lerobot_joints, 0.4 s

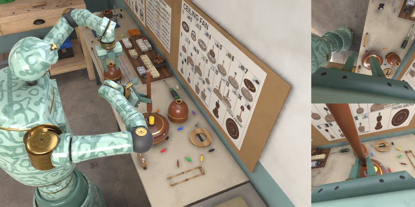R joints 93 16 -89 118 71 -121 -46, 516 3 249, 82 6 -57, 8 -100 0, 18. L joints 124 43 -90 114 157 -123 24, 402 176 342, -1 2 -100, 100 -3 -1, 42. Torso joints 312. Base. Camera 211 -859 1103, 27 67 -70, 93 -38 -1
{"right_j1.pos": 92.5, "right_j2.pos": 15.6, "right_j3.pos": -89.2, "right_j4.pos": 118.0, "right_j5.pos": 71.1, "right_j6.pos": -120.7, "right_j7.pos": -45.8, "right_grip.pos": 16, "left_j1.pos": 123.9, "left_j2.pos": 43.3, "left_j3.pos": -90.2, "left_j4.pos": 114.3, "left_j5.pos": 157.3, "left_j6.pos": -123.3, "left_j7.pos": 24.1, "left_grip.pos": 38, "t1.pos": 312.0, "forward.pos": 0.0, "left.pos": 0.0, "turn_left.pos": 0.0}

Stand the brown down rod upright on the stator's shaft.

{"right_j1.pos": 91.4, "right_j2.pos": 15.6, "right_j3.pos": -90.2, "right_j4.pos": 117.8, "right_j5.pos": 69.1, "right_j6.pos": -120.0, "right_j7.pos": -45.8, "right_grip.pos": 0, "left_j1.pos": 123.9, "left_j2.pos": 43.3, "left_j3.pos": -90.2, "left_j4.pos": 114.3, "left_j5.pos": 157.3, "left_j6.pos": -123.3, "left_j7.pos": 24.1, "left_grip.pos": 38, "t1.pos": 312.1, "forward.pos": 0.0, "left.pos": 0.0, "turn_left.pos": 0.0}
